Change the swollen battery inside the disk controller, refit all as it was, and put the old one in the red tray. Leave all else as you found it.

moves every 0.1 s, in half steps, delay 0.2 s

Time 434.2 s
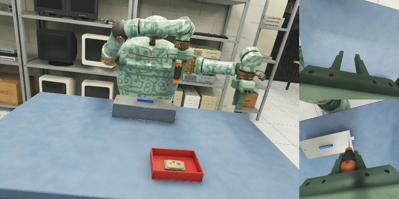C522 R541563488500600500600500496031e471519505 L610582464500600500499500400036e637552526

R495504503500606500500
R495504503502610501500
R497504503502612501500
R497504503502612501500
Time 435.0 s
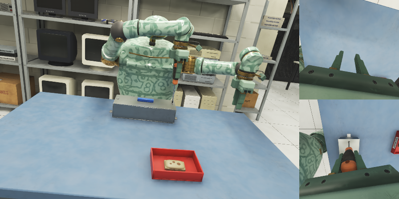C522 R540563489500600499491499400031e470520504 L610582464500600500499500400036e637552526

R501504504502612501500
R501504504502610501500
R503504505502610501500
R501504502502612501500e502516492
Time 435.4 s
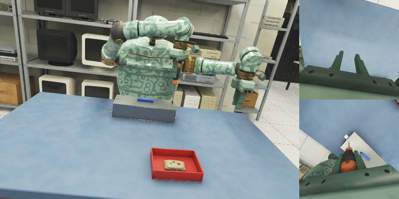C522 R540563490500600499427500432031e470521503 L610582464500600500499500400036e637552526

R503504503502612501500
R502504501502612501500
R502504501502612501500
R502504501502612499500
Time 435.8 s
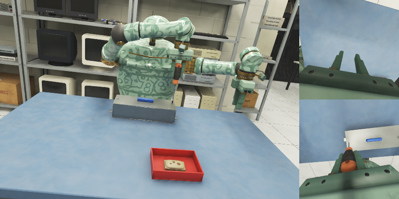C522 R541563490500600500402500519031e471523502 L610582464500600500499500400036e637552526

R502504501502612501500
R502504499502610501500
R502504499502610501500e504518493
R501504498502604499500
